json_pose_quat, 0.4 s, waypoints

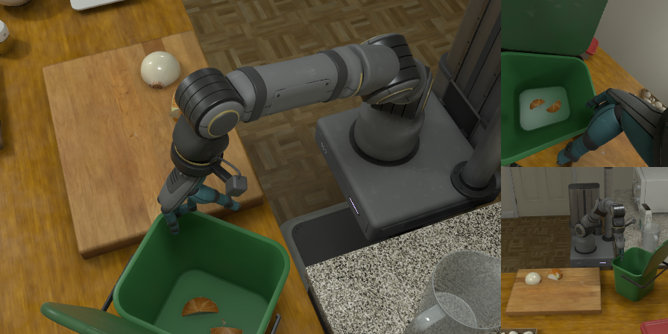R 505 201 1128, -36 11 -93, 92 -11 -37, 59, tips 13 -10 103, 13 87 105, 5 37 62. Camera 563 587 1830, -18 -53 -83, -94 33 -1
{"arm": {"position": [0.505, 0.201, 1.128], "rotation": [0.163, -0.737, -0.648, 0.100], "gripper": 0.059, "thumb": [0.013, -0.010, 0.103], "index": [0.013, 0.087, 0.105], "middle": [0.005, 0.037, 0.062]}}

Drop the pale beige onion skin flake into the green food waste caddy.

{"arm": {"position": [0.488, 0.118, 1.162], "rotation": [0.070, -0.796, -0.598, 0.057], "gripper": 0.061, "thumb": [0.013, -0.011, 0.103], "index": [0.013, 0.089, 0.104]}}
